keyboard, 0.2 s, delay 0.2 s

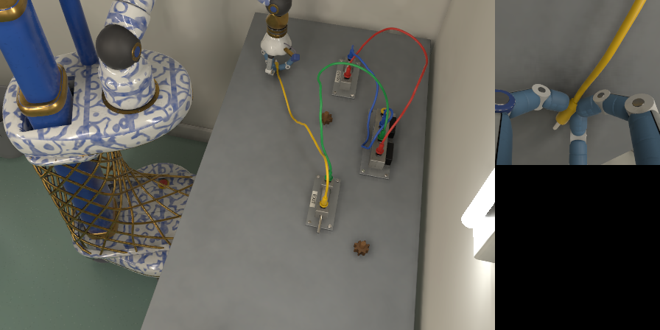R 85 1160 1186, 0 100 -2, -99 0 -11, 5, tips 0 -18 132, 5 4 131, -6 5 131. Base. Camera 1174, 0 82 58, 100 0 0

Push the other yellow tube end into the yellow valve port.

> d22 r16 s22 k6 q5 l5 x5 thumb 0 -2 2 index 3 1 3 middle -2 2 3
